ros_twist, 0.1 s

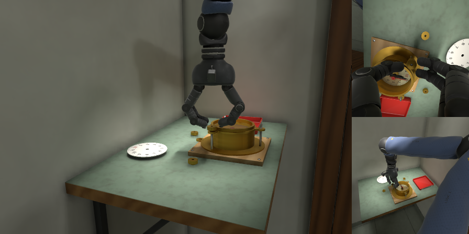R 660 59 86, 0 0 -100, 55 84 0, 26, tips 0 -26 159, 15 24 161, -15 23 160. Base. Camera 41 374 279, 92 -31 -23, -33 -94 -3

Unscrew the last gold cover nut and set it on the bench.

twist: {linear: {x: 0.002, y: -0.004, z: -0.012}, angular: {x: -0.01, y: 0.00, z: -0.55}}
gripper: {position: 0.017}
thumb: {thumb_x: 0.000, thumb_y: 0.030, thumb_z: 0.000}
index: {index_x: 0.000, index_y: -0.040, index_z: 0.000}
middle: {middle_x: 0.000, middle_y: -0.030, middle_z: 0.000}
cmd_vel: {linear: {x: 0.000, y: 0.000}, angular: {z: 0.00}}
